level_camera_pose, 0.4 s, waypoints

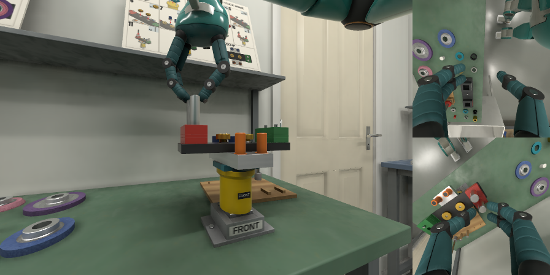R -21 -77 237, -12 99 4, -97 -13 21, 18, tips 0 -17 145, 12 18 146, -12 18 147. L -264 -76 53, 1 100 1, 28 1 -96, 56, tips 0 37 146, 12 -36 147, -12 -36 147. Base. Head -18 0. Camera 160, 0 0 100, 100 0 0
R495481309488599504403487521018t500500500i500500500m500500500 L434481263501600501528501404056t500500500i500500500m500500500 B500500500 E500500

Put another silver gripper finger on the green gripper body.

R497478316488599504403487522019
